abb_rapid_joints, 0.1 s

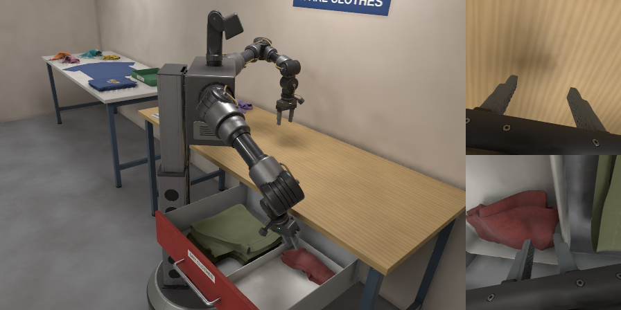R joints 58 52 -120 118 -13 -62 76, 386 -310 60, 46 -4 -89, -59 73 -34, 31. L joints 112 60 -120 124 -75 3 99, 413 397 308, 0 0 -100, -79 -61 0, 76. Torso joints 768. Base. Camera 125 -1393 968, 1 90 -44, 100 1 4
T_ROB_R: MoveAbsJ [57.6,52.0,-120.0,118.1,-12.6,-62.0,76.3], vmax, fine, tool0;
T_ROB_R: g_MoveTo 30.5;
T_ROB_L: MoveAbsJ [111.7,60.1,-120.2,123.8,-75.0,2.5,98.8], vmax, fine, tool0;
T_ROB_L: g_MoveTo 75.9;
Set_torso [767.9];
Set_base [0.0,0.0,0.0];

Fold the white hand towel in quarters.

T_ROB_R: MoveAbsJ [60.0,53.7,-117.9,121.8,-24.4,-60.6,84.4], vmax, fine, tool0;
T_ROB_R: g_MoveTo 34.5;
T_ROB_L: MoveAbsJ [111.7,60.1,-120.2,123.9,-75.0,2.5,98.8], vmax, fine, tool0;
